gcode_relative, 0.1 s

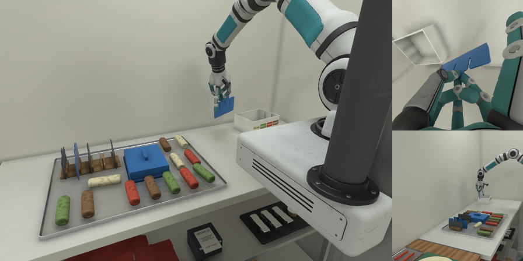R 750 -97 1071, 20 -30 -93, 89 45 5, 1, tips 0 -6 146, 111 -36 130, 7 8 147, -5 8 147, 20 6 93. Base. Camera -229 492 1375, 84 -38 -39, -42 -91 0

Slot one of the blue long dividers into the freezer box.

G91 G1 X3.4 Y-29.7 Z0.1 A0.1 B-0.1 C-3.1 S0.0
